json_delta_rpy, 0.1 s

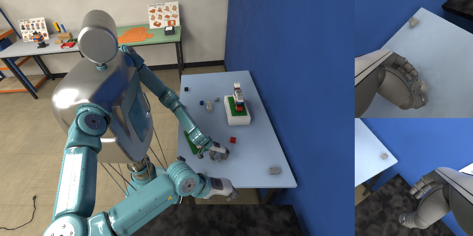R 454 -360 290, 0 0 -100, 99 15 0, 47, tips 15 16 124, 21 78 125, 4 78 125. L 496 -42 23, 0 1 -100, -99 -11 0, 43, tips 15 -18 124, 21 -76 125, 4 -77 125. Base. Camera 402 -613 926, -12 70 -70, 99 6 -11

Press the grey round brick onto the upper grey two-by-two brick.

{"right": {"grip": 0.50}, "left": {"position": {"x": 0.3, "y": 0.0, "z": -0.4}, "grip": 0.38, "thumb": {"thumb_x": 0.0, "thumb_y": -1.7, "thumb_z": -0.1}, "index": {"index_x": 0.0, "index_y": 1.6, "index_z": 0.0}, "middle": {"middle_x": 0.0, "middle_y": 2.1, "middle_z": 0.5}}}
